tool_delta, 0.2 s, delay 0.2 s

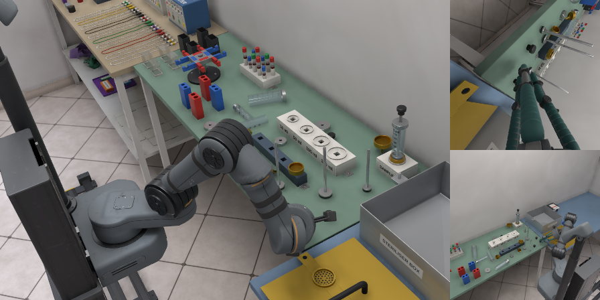R 70 1014 1003, 16 61 78, -78 -40 48, 21. Base. Camera 1069, -8 60 79, 99 13 0

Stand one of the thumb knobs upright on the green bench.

R513490508500501499489
